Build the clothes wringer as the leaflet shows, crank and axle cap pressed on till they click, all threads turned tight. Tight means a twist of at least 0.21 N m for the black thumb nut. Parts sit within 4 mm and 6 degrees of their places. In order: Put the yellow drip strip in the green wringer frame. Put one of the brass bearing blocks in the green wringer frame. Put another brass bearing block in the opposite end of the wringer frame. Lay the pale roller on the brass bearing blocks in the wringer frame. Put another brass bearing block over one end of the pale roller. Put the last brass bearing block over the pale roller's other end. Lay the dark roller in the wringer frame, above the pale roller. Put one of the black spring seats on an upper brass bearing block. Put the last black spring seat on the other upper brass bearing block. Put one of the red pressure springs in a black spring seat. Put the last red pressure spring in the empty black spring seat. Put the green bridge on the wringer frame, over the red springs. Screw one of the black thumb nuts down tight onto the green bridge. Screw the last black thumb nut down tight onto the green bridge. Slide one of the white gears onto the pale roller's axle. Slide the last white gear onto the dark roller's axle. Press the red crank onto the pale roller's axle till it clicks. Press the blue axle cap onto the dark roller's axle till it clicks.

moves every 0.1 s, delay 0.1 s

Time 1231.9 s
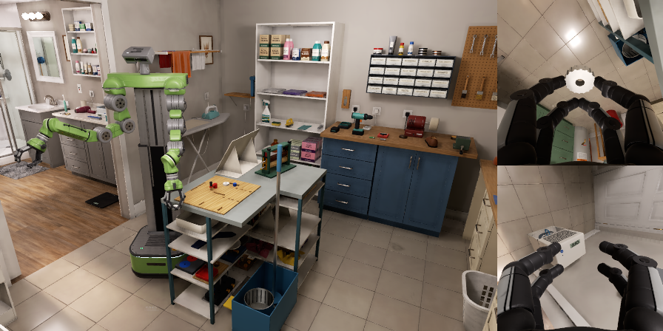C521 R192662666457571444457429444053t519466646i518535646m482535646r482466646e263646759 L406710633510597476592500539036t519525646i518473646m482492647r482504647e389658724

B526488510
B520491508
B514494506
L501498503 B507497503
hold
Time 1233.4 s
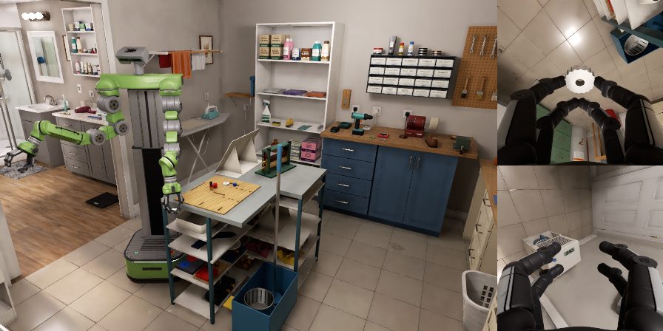C521 R192661653458571443459429443053t519466646i518535646m482535646r482466646e260646747 L406709626511597477591500541036t519525646i518473646m482492647r482504647e387658716

L512499515504503502500
L523498528508506503500
L531498540511509504500
L537497547513510504500t499493498i500509498m500511495
L539497551515510504500t499492497i500511497m500513494r500487493
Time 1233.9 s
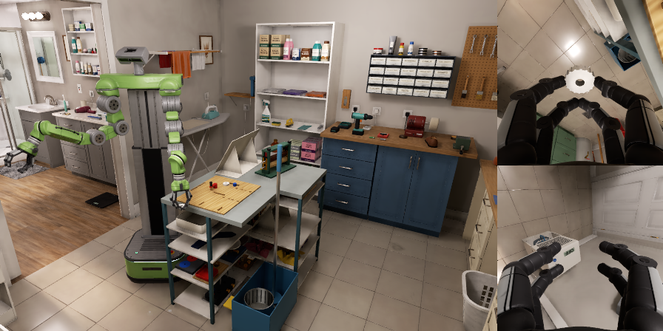C521 R192661653458571443459429443053t519466646i518535646m482535646r482466646e260646747 L416709639505599488595500532036t519525646i518473646m482492647r482504647e391659719

L540497551516511504500t500490497i500513497m500515493r500485492
L540498551516511503500t500489497i500516496m500517492r500483491
L539498551516511503500t500488497i500518495m500519491r500481490
L539498551516511502500t500487496i500520494m500520490r500479489
L539498551516511501500
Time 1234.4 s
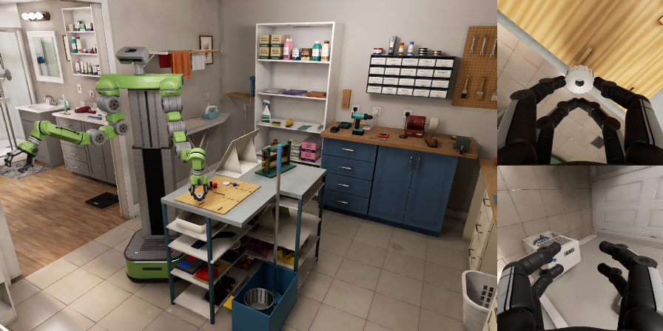C521 R192661653458571443459429443053t519466646i518535646m482535646r482466646e260646747 L437708668498599516599500511035t518524646i518474646m482493647r482503647e403658726

L539498551516511501500
L539498551517511500500
L539498552517511499500
L538498552516511498500
L538497552516511498500
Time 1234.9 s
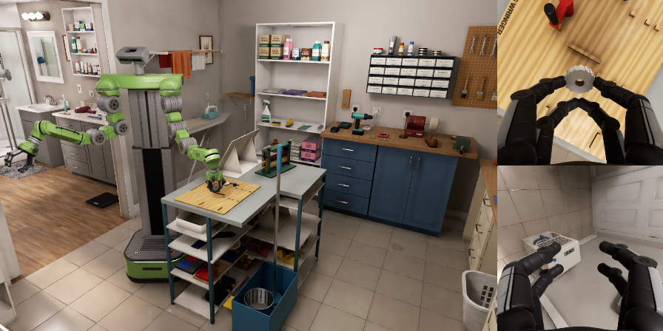C521 R192661653458571443459429443053t519466646i518535646m482535646r482466646e260646747 L455707692503592539600500494034t518524646i518474646m482493647r482503647e408653729

L538497552516512497500
L538498552516512497500
L538498552516511496500
L538498552516511495500
L538499552516511495500
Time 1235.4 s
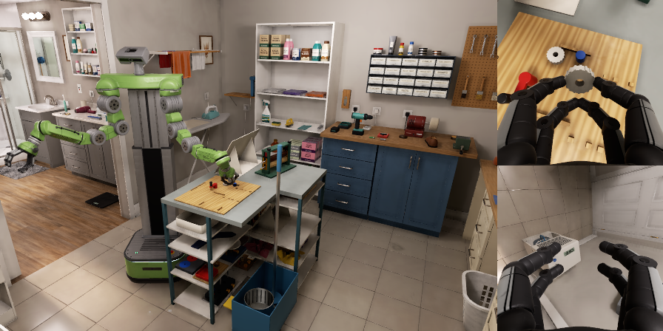C521 R192661653458571443459429443053t519466646i518535646m482535646r482466646e260646747 L475706719516578560597500474034t518524646i518474646m482493647r482503647e412654736

L538499552515511494500
L538498552515512494500
L537499552515512493500
L537498552514512492500
L538499552514512492500
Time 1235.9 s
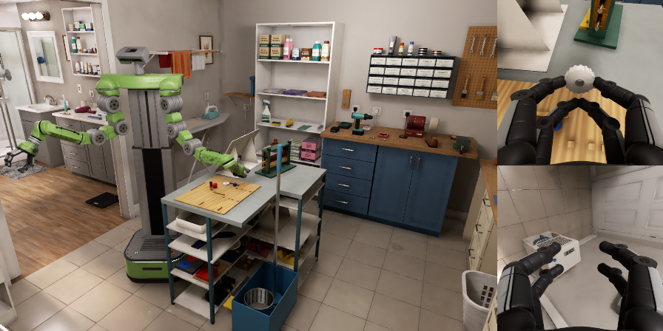C521 R192661653458571443459429443053t519466646i518535646m482535646r482466646e260646747 L497705748538556574589500454034t518524646i518474646m482493647r482503647e412662748

L538499552514512491500
L538499552513512491500
L536499550512511491500
L533499546511510491500
L525499534509509492500
